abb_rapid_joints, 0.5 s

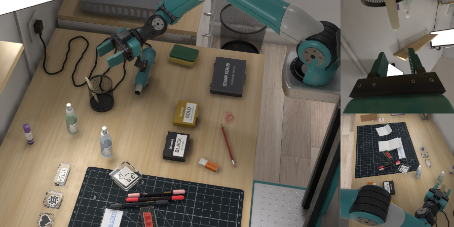R joints 20 67 80 -67 -15 128, 864 -76 961, 70 69 -17, -71 71 -1, 50. Torso joints 694. Camera 460 1178 2189, 10 -65 -75, -99 -17 1
MoveAbsJ [19.8,67.1,80.3,-67.2,-15.1,127.5], vmax, fine, tool0;
g_MoveTo 50.3;
Set_torso [694.3];

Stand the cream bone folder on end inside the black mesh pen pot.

MoveAbsJ [21.5,62.8,84.1,-68.2,-13.5,127.5], vmax, fine, tool0;
